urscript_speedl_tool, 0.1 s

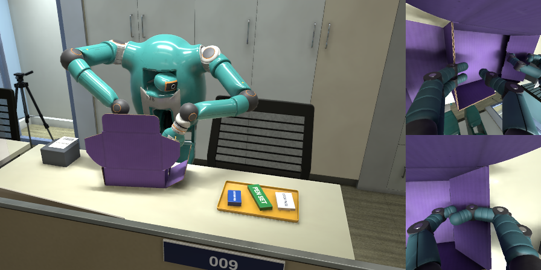R -353 704 1266, -14 94 -31, -99 -13 6, 32, tips 0 -38 140, 12 -19 101, -12 41 146. L -159 677 1268, -49 87 -2, -87 -48 7, 20, tips 0 19 146, 12 -17 146, -12 -19 147. Base. Camera 762, 1 41 91, 100 -2 0

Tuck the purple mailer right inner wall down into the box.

speedl(in_tool([0.006, 0.030, -0.002, -0.55, -0.01, -0.17]), a=5) # right
rq_move(197) # right
set_thumb([0.000, 0.000, 0.000]) # right
set_index([0.000, 0.000, 0.000]) # right
set_middle([0.000, 0.000, 0.000]) # right
speedl(in_tool([0.000, 0.000, 0.000, 0.00, 0.00, 0.00]), a=5) # left
rq_move(202) # left
set_thumb([0.000, 0.000, 0.000]) # left
set_index([0.000, 0.000, 0.000]) # left
set_middle([0.000, 0.000, 0.000]) # left
set_base([0.000, 0.000, 0.00])
